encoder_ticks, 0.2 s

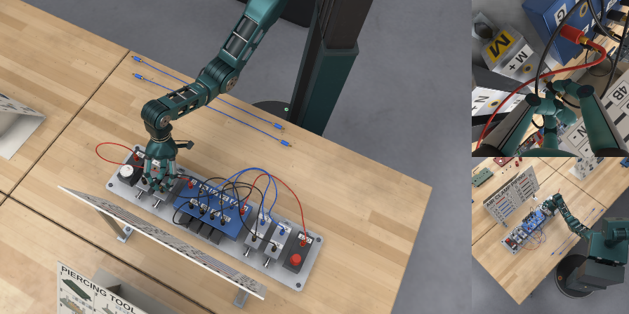R joints -45 44 69 5 -108 -37, 452 490 80, 6 73 -68, 7 68 73, 21, tips 0 29 107, 12 7 152, -12 7 153. Torso joints 624. Base. Camera 272 968 1233, -4 -44 -90, -100 4 2
1531,2552,2829,2108,823,1624,21,0,29,107,12,7,152,-12,7,153,624,0,0,2048

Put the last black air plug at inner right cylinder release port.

1531,2553,2827,2109,824,1624,6,0,30,106,-3,-1,144,3,-2,143,624,0,0,2048
